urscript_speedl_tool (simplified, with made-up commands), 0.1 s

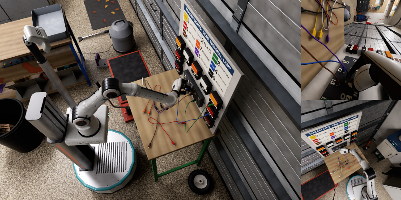R 217 1386 963, 82 51 27, -32 1 95, 0, tips 23 52 176, 23 80 178, 10 64 89, -14 61 79, -31 60 72. Base. Camera 1564, -5 85 53, 100 5 0

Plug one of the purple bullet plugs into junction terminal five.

speedl(in_tool([-0.002, 0.000, 0.004, 0.00, 0.00, 0.00]), a=5)
rq_move(255)
set_thumb([0.003, 0.018, -0.007])
set_index([0.006, -0.020, -0.006])
set_middle([0.000, 0.000, 0.000])
set_ring([0.000, 0.000, 0.000])
set_little([0.000, 0.000, 0.000])
set_base([0.000, 0.000, 0.00])
